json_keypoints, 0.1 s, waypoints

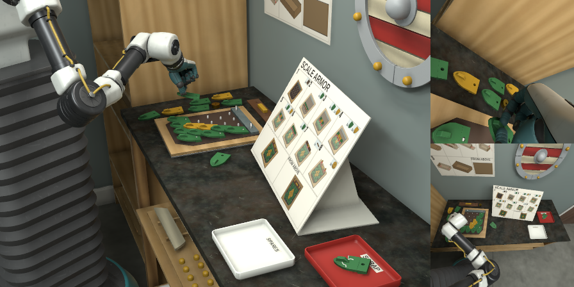R 394 -300 105, 21 -17 -96, 73 68 4, 0, tips 17 37 106, 19 55 108, 7 45 66, -10 42 59, -21 41 53. Base. Camera -675 -1574 748, 61 66 -44, 72 -69 -4
{"arm": {"points": [369.1, -280.3, 220.3, 386.9, -307.0, 104.2, 401.6, -293.5, 105.1], "thumb": [17.3, 37.0, 105.9], "index": [19.5, 54.8, 107.5], "middle": [6.8, 44.5, 66.1], "ring": [-10.0, 41.6, 58.9], "little": [-21.4, 40.6, 53.2]}, "base": [0.0, 0.0, 0.000]}

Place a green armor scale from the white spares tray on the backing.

{"arm": {"points": [342.5, -319.3, 168.1, 370.2, -334.3, 51.9, 380.2, -317.1, 53.7], "thumb": [18.3, 42.0, 104.0], "index": [19.5, 48.8, 104.5], "middle": [6.8, 44.6, 63.1], "ring": [-10.0, 42.4, 57.0], "little": [-21.4, 41.6, 51.2]}, "base": [0.2, 0.3, 0.001]}
